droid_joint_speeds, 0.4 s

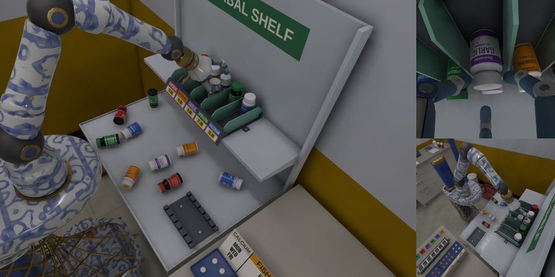R joints -15 29 -17 100 13 9 -57, 702 -3 1061, 69 -7 -72, 50 76 41, 57, tips 0 -31 146, 33 18 148, -35 21 146. Torso joints 569. Base. Camera 142 -658 1728, 42 50 -76, 81 -59 5

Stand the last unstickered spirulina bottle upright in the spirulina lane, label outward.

[-0.04, -0.05, -0.04, 0.02, -0.01, 0.03, 0.02, 0.54, 0.000, -0.014, 0.003, 0.005, 0.006, -0.002, 0.000, 0.000, 0.000, 0.000, 0.000, 0.000, 0.000]
